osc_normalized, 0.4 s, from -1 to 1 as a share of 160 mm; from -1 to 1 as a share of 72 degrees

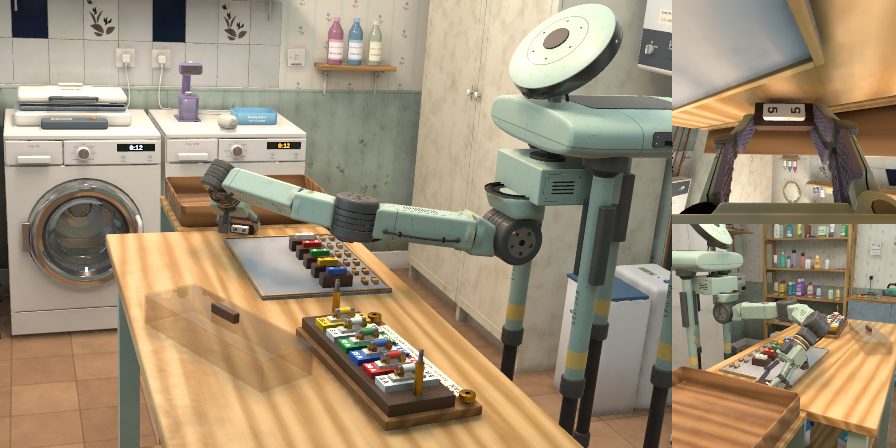R 733 -459 30, -37 -67 -65, 88 -48 0, 67. Base. Camera 1213 1740 708, -30 -91 -28, -95 30 6

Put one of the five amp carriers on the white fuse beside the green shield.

[0.000, 0.138, 0.256, 0.106, -0.041, 0.015, 0.03, 0.000, 0.000, 0.000]
